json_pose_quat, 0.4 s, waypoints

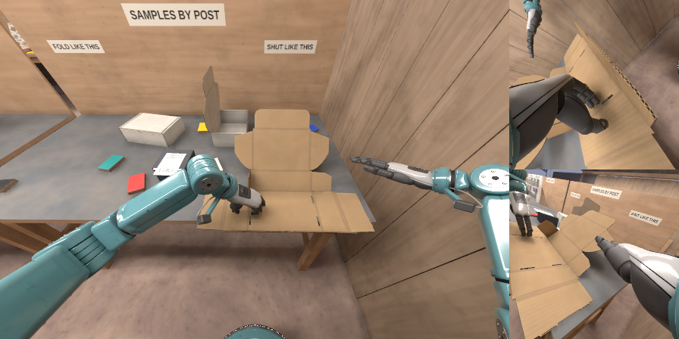R 513 -354 864, 7 48 -88, 80 49 33, 30, tips 57 104 74, 26 144 96, 5 154 102. L 476 27 801, 20 12 -97, -10 99 11, 36, tips 15 -21 125, 21 -70 125, 4 -73 125. Base. Head 0 45. Camera 188 0 1273, 71 0 -71, 0 -100 0
{"right": {"position": [0.513, -0.354, 0.864], "rotation": [0.080, -0.445, -0.860, -0.235], "gripper": 0.030, "thumb": [0.057, 0.104, 0.074], "index": [0.026, 0.144, 0.096], "middle": [0.005, 0.154, 0.102]}, "left": {"position": [0.476, 0.027, 0.801], "rotation": [0.102, -0.043, 0.992, 0.058], "gripper": 0.036, "thumb": [0.015, -0.021, 0.125], "index": [0.021, -0.070, 0.125], "middle": [0.004, -0.073, 0.125]}, "base": [0.000, 0.000, 0.000], "head": [-0.002, 0.784]}

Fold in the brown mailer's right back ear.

{"right": {"position": [0.541, -0.345, 0.864], "rotation": [0.159, -0.542, -0.781, -0.267], "thumb": [0.057, 0.103, 0.074], "index": [0.026, 0.143, 0.097], "middle": [0.005, 0.153, 0.102]}, "left": {"position": [0.476, 0.027, 0.800], "rotation": [0.102, -0.044, 0.992, 0.059], "gripper": 0.039, "thumb": [0.015, -0.020, 0.125], "index": [0.021, -0.076, 0.126]}}
